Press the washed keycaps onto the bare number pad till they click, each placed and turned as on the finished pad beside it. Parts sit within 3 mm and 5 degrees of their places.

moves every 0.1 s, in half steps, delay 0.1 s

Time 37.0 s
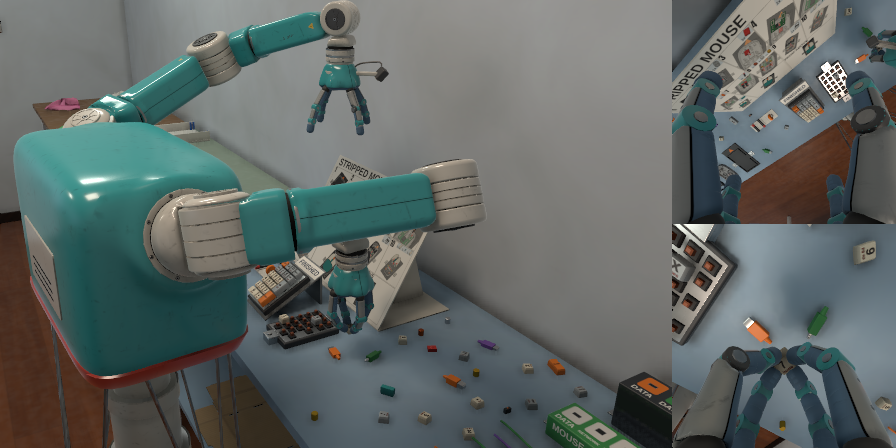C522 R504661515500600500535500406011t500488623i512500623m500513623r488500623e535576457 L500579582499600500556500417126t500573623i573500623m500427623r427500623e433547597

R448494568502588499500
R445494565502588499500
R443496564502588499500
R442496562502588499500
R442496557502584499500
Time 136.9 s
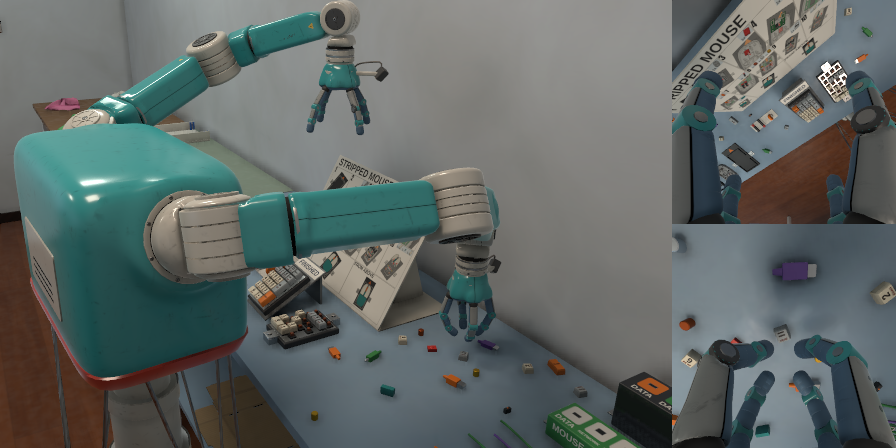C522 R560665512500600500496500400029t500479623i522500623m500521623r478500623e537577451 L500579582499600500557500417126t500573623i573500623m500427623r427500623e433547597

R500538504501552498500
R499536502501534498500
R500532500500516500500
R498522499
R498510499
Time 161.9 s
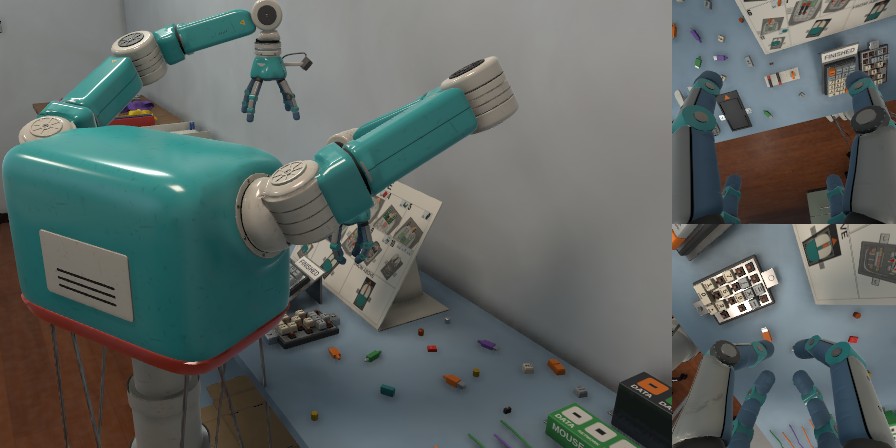C522 R504633532500600500580500439028t500479623i521500623m500521623r479500623e551546487 L461579612499600499585500448126t500573623i573500623m500427623r427500623e393547598

L500496497
R499498498
hold
hold
R522504489500494500500 B500500500
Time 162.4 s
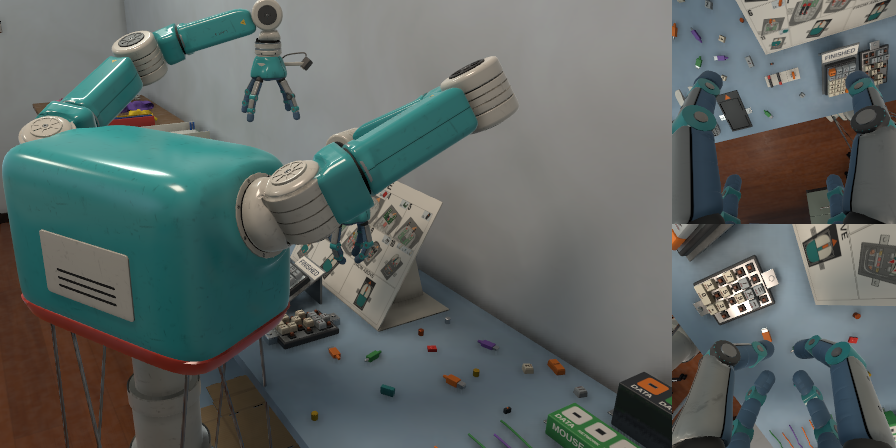C522 R504633532500600500580500440028t500479623i521500623m500521623r479500623e551546487 L461579612499600499585500448126t500573623i573500623m500427623r427500623e394547598

R549512480500490500500
R571520469500484500500
R588526468500480500500
R596530469500480500500e525522421
R595528464500480500500e516520426
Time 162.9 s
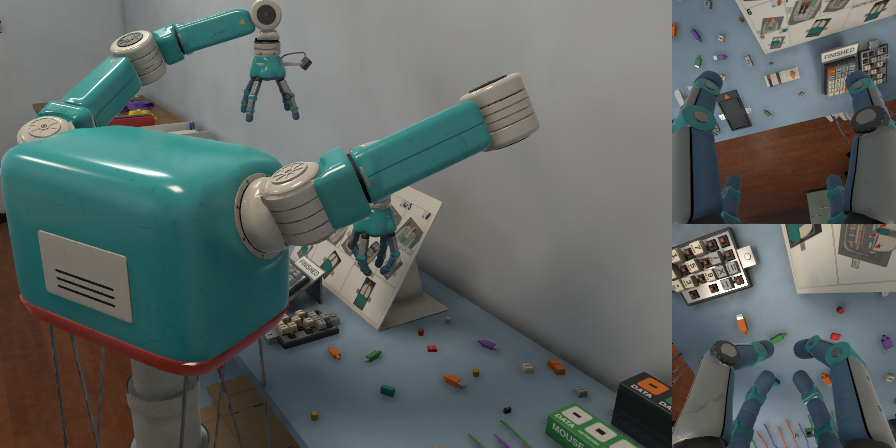C522 R519637526500600500586500449028t500479623i521500623m500521623r479500623e557551474 L461579612499600500585500448126t500573623i573500623m500427623r427500623e393547598

R594526463499478498500e515520427
R594526463499478498500e510520437
R595528464500480500500e505518446
R594528465500480500500
R594528465500478500500
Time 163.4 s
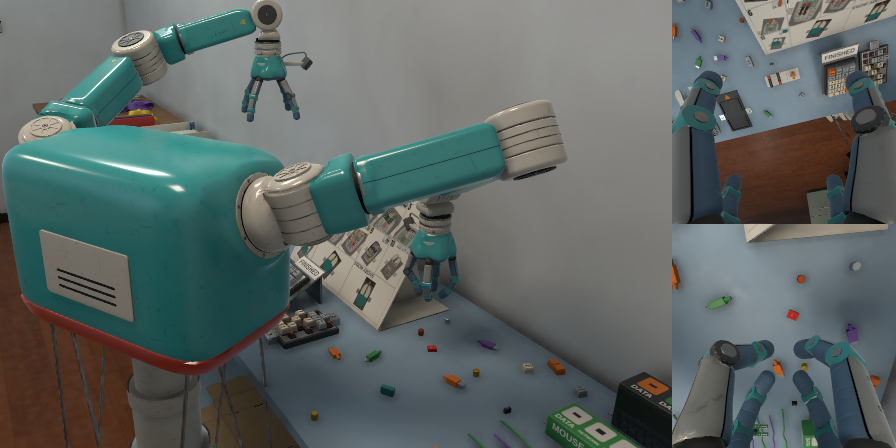C522 R546646517500600500594500467028t500479623i521500623m500521623r479500623e561556455 L461579612499600499585500448126t500573623i573500623m500427623r427500623e393547598

R594528465500478500500
R594528465499478498500
R594526465500478497500
R594526465502478499500
R589526467500478500500
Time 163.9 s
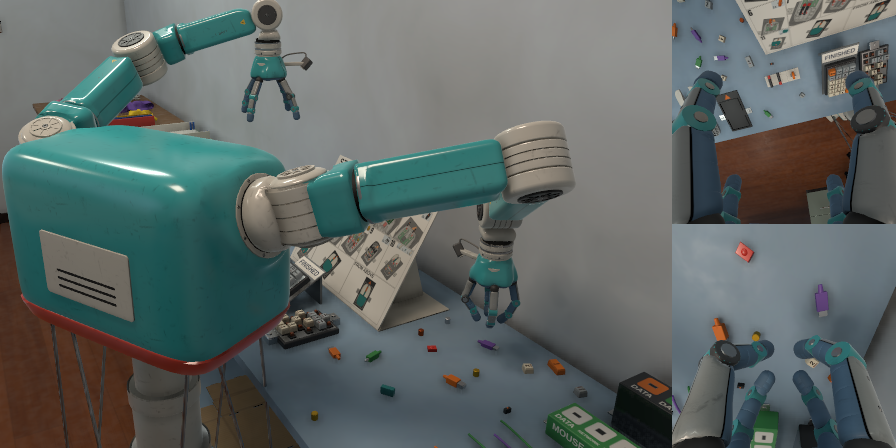C522 R572654507500600500599500486028t500479623i521500623m500521623r479500623e561562447 L461579612499600499585500448126t500573623i573500623m500427623r427500623e393547598

R575522471500482500500e505514509
R556516479500488500500e503508510
R528506490502492499500
R506500495
hold
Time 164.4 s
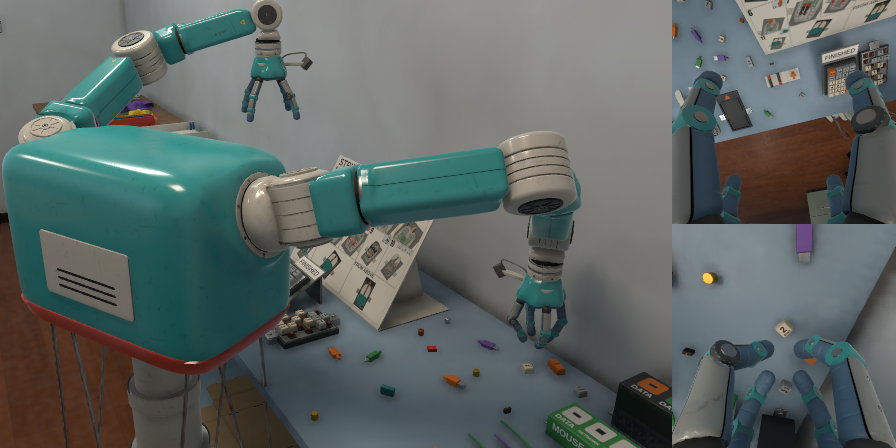C522 R590660501500600500600500500028t500479623i521500623m500521623r479500623e562565448 L461579612499600499585500448126t500573623i573500623m500427623r427500623e393547598

hold
hold
hold
R497518503
R494540508
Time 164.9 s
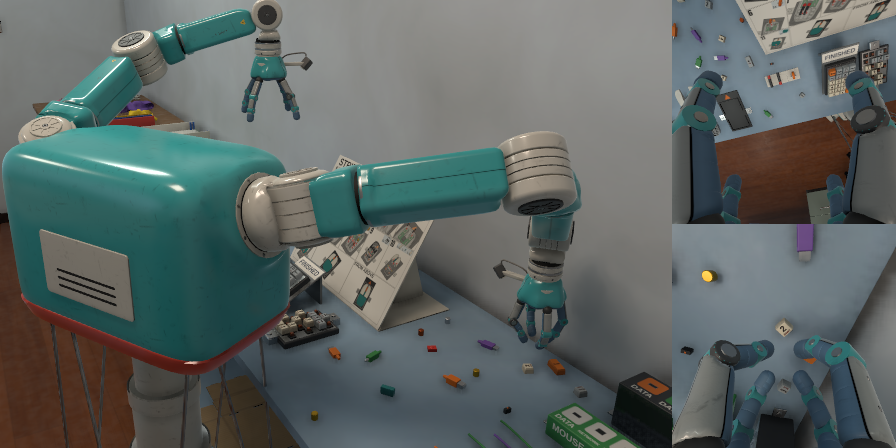C522 R590660501500600501600500501028t500479623i521500623m500521623r479500623e562565448 L461579612499600499585500448126t500573623i573500623m500427623r427500623e393547598

R494554508
R495558504
R496546501
R497530500
R500514500
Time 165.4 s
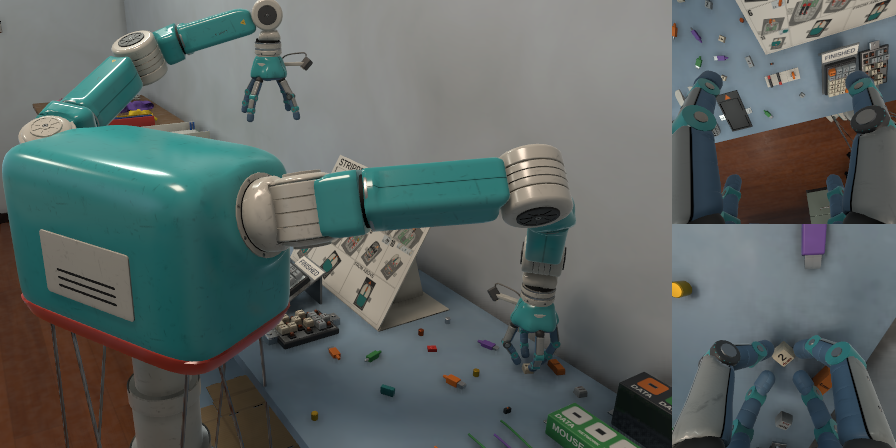C522 R589674503500600500600500501028t500479623i521500623m500521623r479500623e564572454 L461579612499600499585500448126t500573623i573500623m500427623r427500623e393547598

hold
hold
R499496498
hold
hold
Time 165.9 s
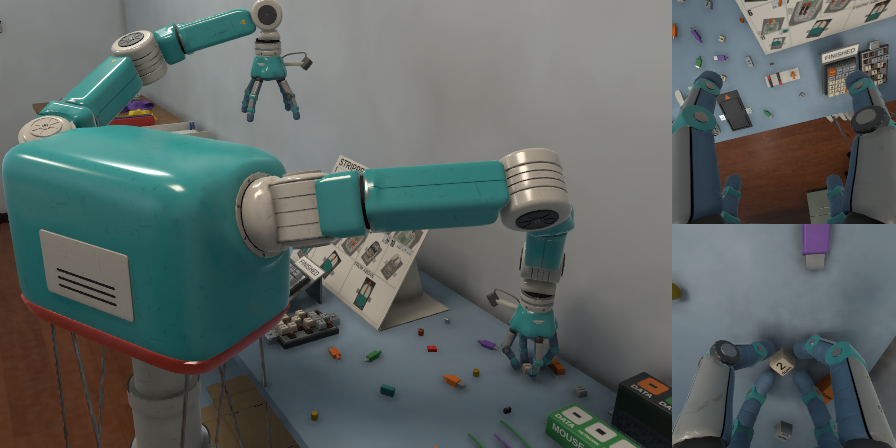C522 R589676503500600501600500501028t500479623i521500623m500521623r479500623e564573455 L461579612499600499585500448126t500573623i573500623m500427623r427500623e393547598

R499496498t500505500i495500500m500495500r505500500
R497496497
R497496497t500505500i495500500m500495500r505500500
Rt500505500i495500500m500494500r505500500
Rt500505500i495500500m500495500r505500500
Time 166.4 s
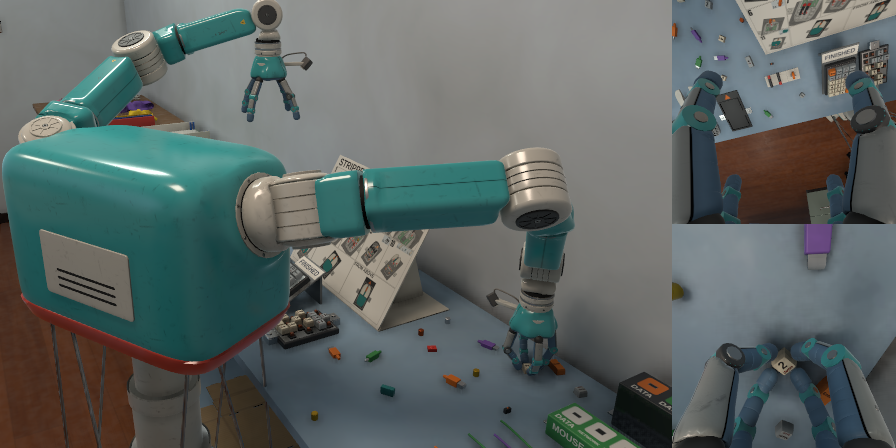C522 R589676502500600501600500501020t500484623i517500623m500517623r483500623e564573455 L461579612499600499585500448126t500573623i573500623m500427623r427500623e393547598

Rt500505500i495500500m500494500r505500500
Ri494500500r506500500
Rt500502499i497500499m500497499r503500499
Rt500505497i493500496m500492495r508500496
Rt500508495i489500493m500488493r511500493
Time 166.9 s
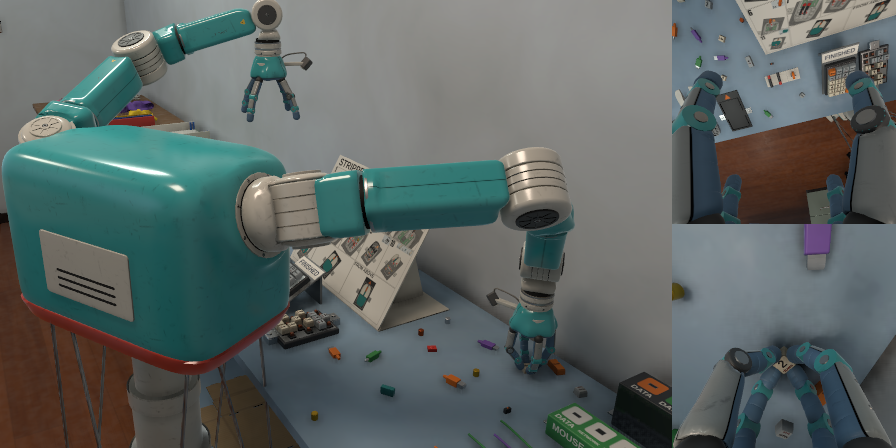C522 R589676502500600501600500501012t500487624i513500624m500513625r487500625e564573455 L461579612499600499585500448126t500573623i573500623m500427623r427500623e393547598

R499494498
R497472500500504500500
R491448502500512500500t500507497r510500495
R467434507500534500500i491500495
R439432515500554500500e490458482
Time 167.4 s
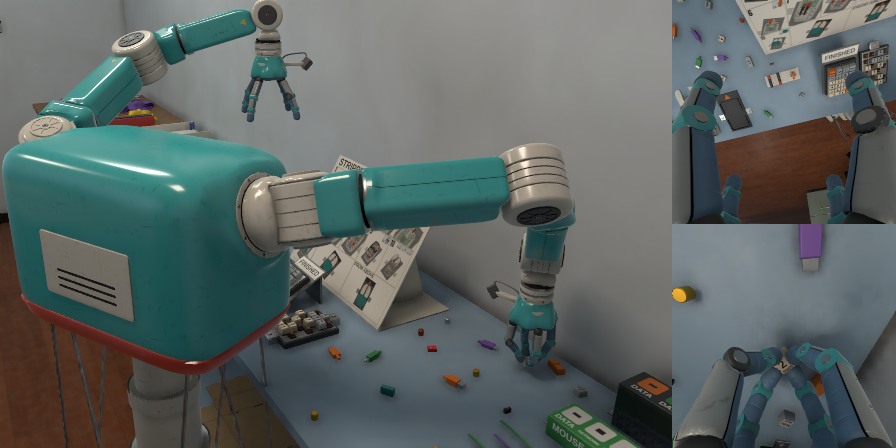C522 R588670503500600500600500496010t500488623i512500623m500512623r488500623e564570453 L461579612499600499585500448126t500573623i573500623m500427623r427500623e393547598

R417452523500562500500e492464496
R404476529500564500500
R398490528500566500500
R397492529500566500500
R397490529501566502500
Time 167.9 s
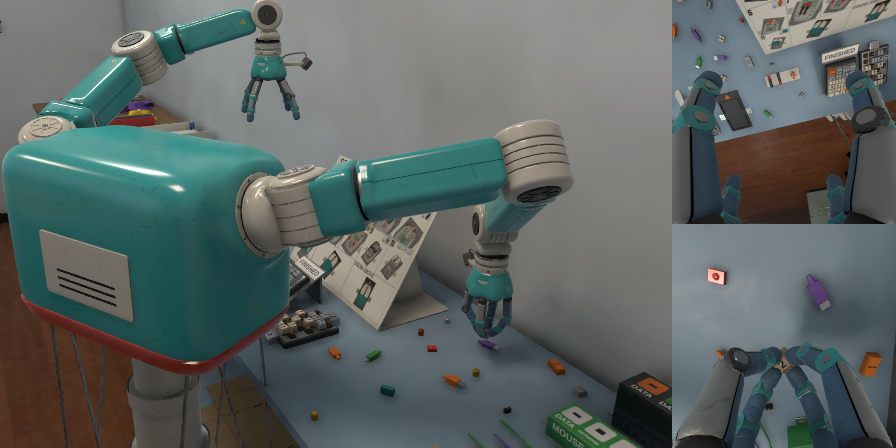C522 R565660509500600500583500444010t500488623i512500623m500512623r488500623e562562452 L461579612499600499585500448126t500573623i573500623m500427623r427500623e394547598

R397490529501566502500
R397492529500566500500e498492559
R400492530500566500500e494492570
R398494531501566502500
R397498529503564500500
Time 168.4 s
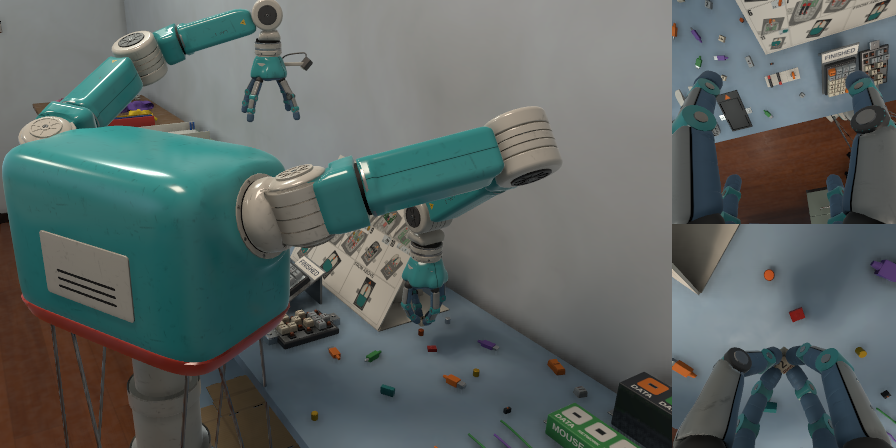C522 R537658518500600500535500406010t500488623i512500623m500512623r488500623e562560466 L461579612499600499585500448126t500573623i573500623m500427623r427500623e394547598

R398500528502566499500
R398500528501566502500
R397502529501566502500e469516597
R397502529501566502500
R397500529501566502500
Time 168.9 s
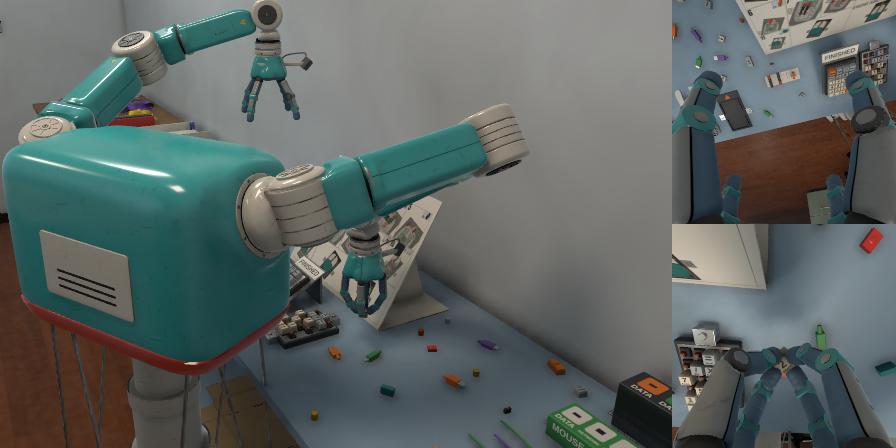C522 R509659526500600500474500403010t500488623i512500623m500512623r488500623e556564490 L461579612499600499585500448126t500573623i573500623m500427623r427500623e394547598

R397502529500566500500
R398502528500566500500e440528587
R401500528501564502500e437526577
R417498523503552500500e439524562
R438500516500540500500
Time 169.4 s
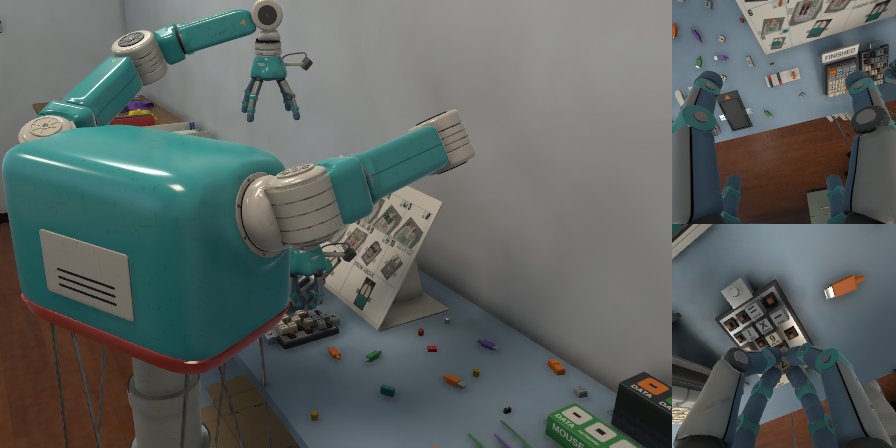C522 R480660534500600500423500436010t500488623i512500623m500512623r488500623e541572515 L461579612499600499585500448126t500573623i573500623m500427623r427500623e393547598

R465498508501522502500
hold
hold
R502498499500500500500
R502500499
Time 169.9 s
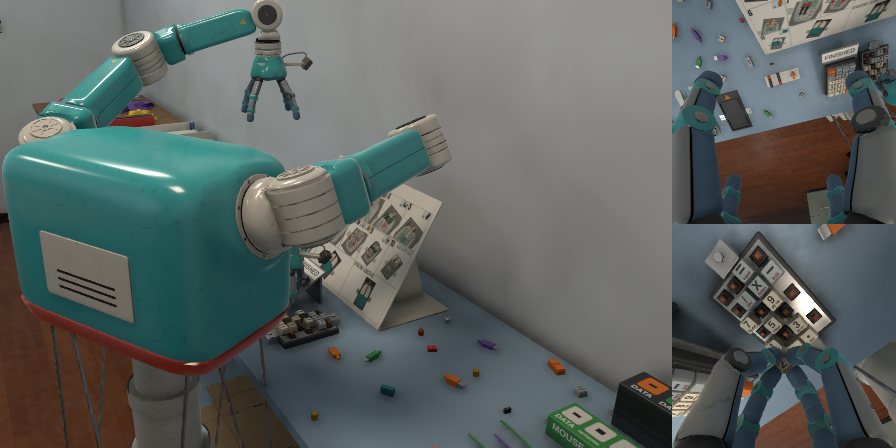C522 R472660536500600500413500451010t500488623i512500623m500512623r488500623e535574520 L461579612499600499585500448126t500573623i573500623m500427623r427500623e394547598

R505512496
R506524495
R506528495
R505524496
R502520496
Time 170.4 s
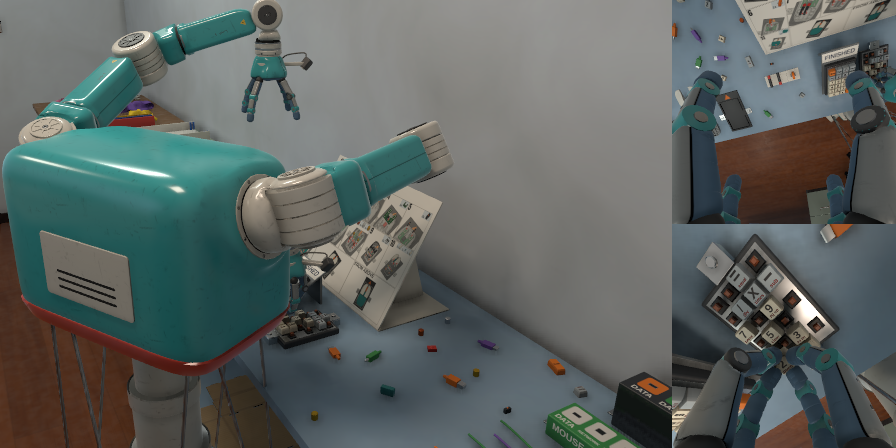C522 R473665536500600500413500451010t500488623i512500623m500512623r488500623e536578520 L461579612499600499585500448126t500573623i573500623m500427623r427500623e394547598

R500516497
R499508498
hold
hold
Rt500506497i493499497m500492496r507499496
